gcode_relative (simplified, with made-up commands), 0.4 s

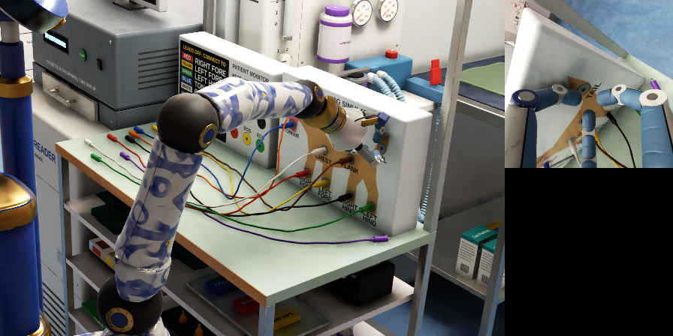R 660 41 194, 82 1 -57, -57 -2 -82, 22, tips 0 -19 133, 17 10 132, -16 10 132. Base. Camera -536 -1068 842, 57 72 -40, 80 -60 5

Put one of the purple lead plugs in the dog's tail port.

G91 G1 X-17.2 Y-0.9 Z-1.4 A0.0 B1.9 C-0.5 S22.2
